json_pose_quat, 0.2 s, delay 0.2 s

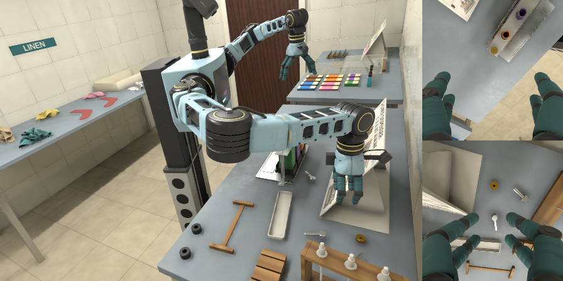R 488 -294 175, -1 0 -100, 0 -100 0, 37, tips 18 -26 131, 19 26 131, -19 26 131, -19 -26 131. L 378 277 348, 0 0 -100, -93 -36 0, 112, tips 19 66 131, 19 -67 131, -19 -66 131, -19 66 131. Base. Camera 365 -917 686, -30 84 -46, 95 25 -17
{"right": {"position": [0.488, -0.294, 0.175], "rotation": [0.002, -1.000, 0.001, 0.004], "gripper": 0.037, "thumb": [0.018, -0.026, 0.131], "index": [0.019, 0.026, 0.131], "middle": [-0.019, 0.026, 0.131], "ring": [-0.019, -0.026, 0.131]}, "left": {"position": [0.378, 0.277, 0.348], "rotation": [0.002, -0.824, 0.567, 0.000], "gripper": 0.112, "thumb": [0.019, 0.066, 0.131], "index": [0.019, -0.067, 0.131], "middle": [-0.019, -0.066, 0.131], "ring": [-0.019, 0.066, 0.131]}, "base": [0.000, 0.000, 0.000]}

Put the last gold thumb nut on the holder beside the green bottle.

{"right": {"position": [0.502, -0.336, 0.084], "rotation": [0.000, -0.998, -0.067, -0.001], "thumb": [0.019, -0.026, 0.131], "index": [0.019, 0.027, 0.131], "middle": [-0.019, 0.027, 0.131]}, "left": {"gripper": 0.111, "ring": [-0.019, 0.065, 0.131]}}
